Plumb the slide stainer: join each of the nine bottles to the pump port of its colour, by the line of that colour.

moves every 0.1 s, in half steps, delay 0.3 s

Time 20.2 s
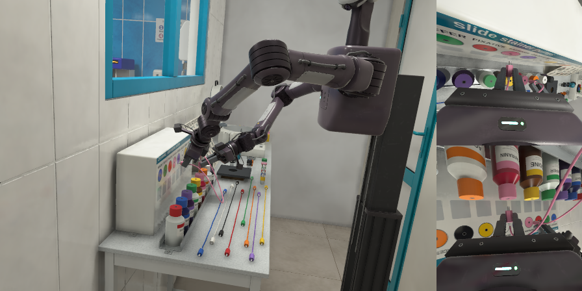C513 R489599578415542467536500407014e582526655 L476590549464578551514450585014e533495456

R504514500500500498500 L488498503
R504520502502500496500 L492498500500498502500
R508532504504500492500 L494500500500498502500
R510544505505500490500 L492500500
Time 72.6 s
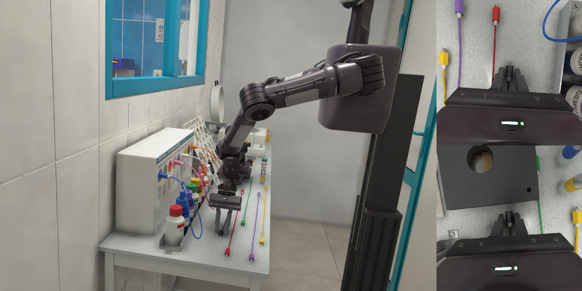C513 R535639645508591541598500481022e568519647 L514639511493590458401500516023e532522492

hold
hold
hold
hold
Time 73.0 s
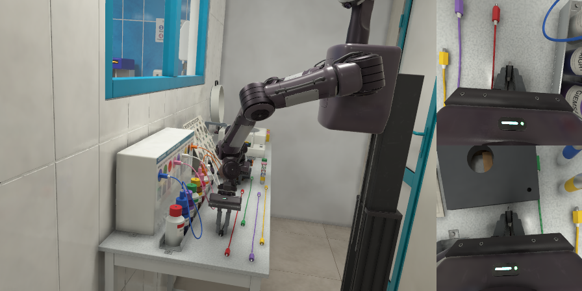C513 R535639645508591541598500481014e568519646 L514639511493590458401500516014e532522492

R506474494500502500500 L504478500
R509448485498504502500 L508456502502502502500
R505440474491508513500 L512434505504510504500
R504444464485516521500 L517424509506518504500
R504452460481520523500 L513420517508524506500
R500458460481520523500 L509426526510526507500e491444482
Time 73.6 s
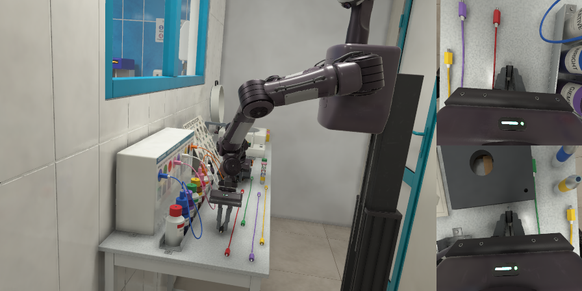C513 R536634644508591540598501480014e570516649 L515634512492591459401499517014e530519489

R498456464481520523500 L504430538510528507500
R496454472481518523500 L501436546510528507500
R493450480479518523500 L499440550510528507500
R493446486479520523500 L497442552510528507500
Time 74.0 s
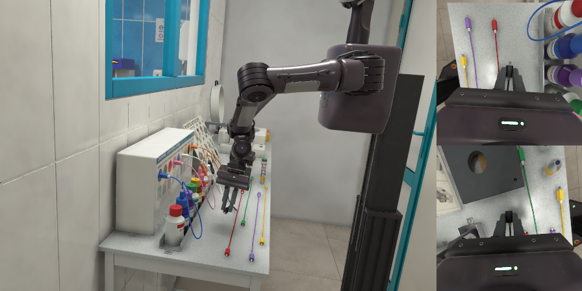C513 R536623636497596528593513466014e580510658 L517618516482592467406493533014e528507483

R494444492481520525500 L497442556510528507500
R492444498481520525500 L497442556510528507500
R490446505481520523500 L495444558510528507500
R488446507481518523500 L493448560510528507500e503466510
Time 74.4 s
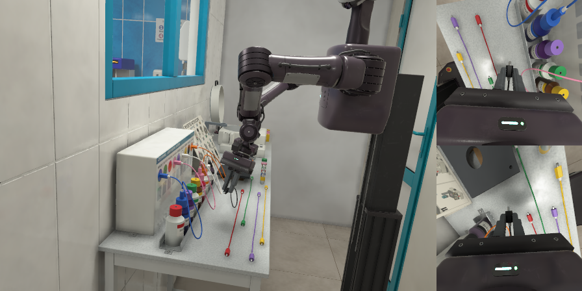C513 R535612632483597515584522450014e593506666 L516604527470593479416485552014e527497482

R488448509481518525500 L491454563510528507500e503470514
R486448509481520525500 L490458565510530507500e503478512
R484448507481520523500 L486464567510528507500e503484510
R478450505481518523500 L484468571512528507500e502486508
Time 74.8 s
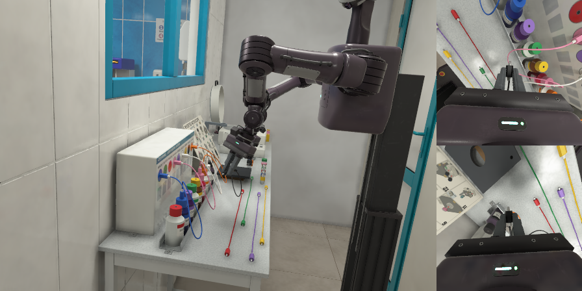C513 R532600633467594505570528435014e610502670 L515592541462592494430476567014e528490484

R470454502481518525500 L480474573512528507500
R464460500481520525500 L478482571511528509500
R460468496481520523500 L478490573511528509500
R454476493481520523500 L476494575512528507500
